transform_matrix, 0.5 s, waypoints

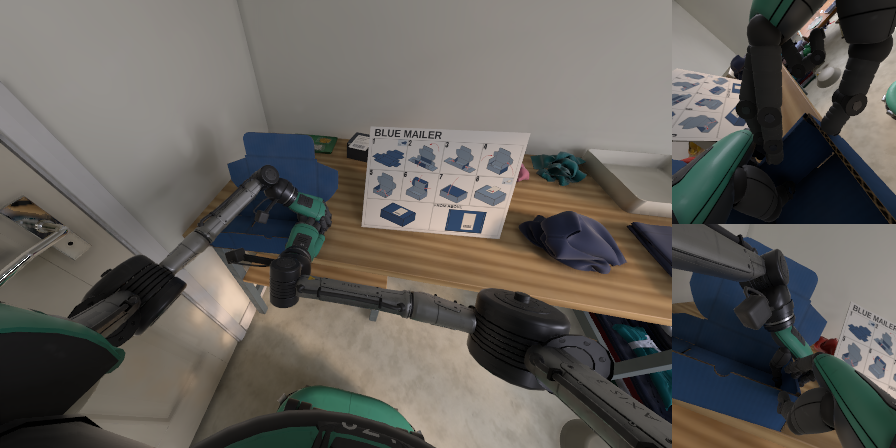R 444 192 861, 37 23 -90, 93 -9 36, 36, tips 18 55 116, 21 106 124, 5 106 125, -13 106 122, -21 38 54. L 545 177 811, 12 -6 -99, -5 100 -7, 3, tips 15 -39 121, 20 -57 124, 6 -57 124, -12 -58 120, -27 -61 108. Base. Head 12 42. Camera 120 17 1330, 66 15 -74, 21 -98 -2
right matrix: -0.003 0.930 0.368 0.444 0.969 -0.088 0.229 0.192 0.246 0.357 -0.901 0.861; gripper: 0.036; thumb: 0.018 0.055 0.116; index: 0.021 0.106 0.124; middle: 0.005 0.106 0.125; ring: -0.013 0.106 0.122; little: -0.021 0.038 0.054
left matrix: -0.992 -0.053 0.119 0.545 -0.060 0.996 -0.060 0.177 -0.115 -0.066 -0.991 0.811; gripper: 0.003; thumb: 0.015 -0.039 0.121; index: 0.020 -0.057 0.124; middle: 0.006 -0.057 0.124; ring: -0.012 -0.058 0.120; little: -0.027 -0.061 0.108
base: 0.000 0.000 0.000
head: 0.210 0.741

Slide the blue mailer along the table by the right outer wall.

right matrix: -0.003 0.949 0.317 0.444 0.971 -0.073 0.228 0.190 0.239 0.308 -0.921 0.850; gripper: 0.041; thumb: 0.016 0.049 0.121; index: 0.021 0.103 0.125; middle: 0.004 0.106 0.125; little: -0.021 0.038 0.055
left matrix: -0.992 -0.053 0.116 0.544 -0.060 0.997 -0.058 0.177 -0.113 -0.064 -0.992 0.809; gripper: 0.000; thumb: 0.015 -0.047 0.119; index: 0.020 -0.047 0.121; middle: 0.004 -0.049 0.121; ring: -0.011 -0.058 0.120; little: -0.027 -0.062 0.108
